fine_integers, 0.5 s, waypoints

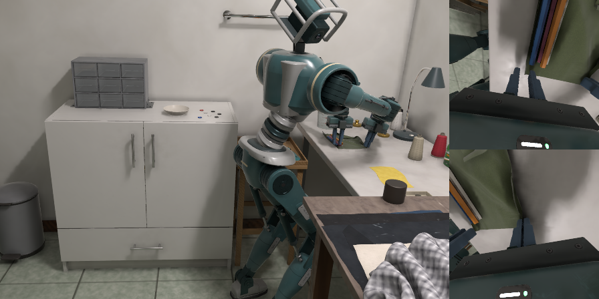R 488 58 780, -24 7 -97, 92 -29 -25, 2. L 343 98 794, 0 -1 -100, 95 -30 0, 19. Base. Camera -842 -1400 1416, 36 87 -35, 93 -37 4
48788,5762,77968,-23645,-17268,2283,196,34313,9769,79351,25348,18508,-78,1893,0,0,0

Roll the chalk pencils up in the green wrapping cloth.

48705,5809,77916,-23644,-17254,2272,0,34313,9769,77751,25369,18505,-32,1893,-49,-8,-1
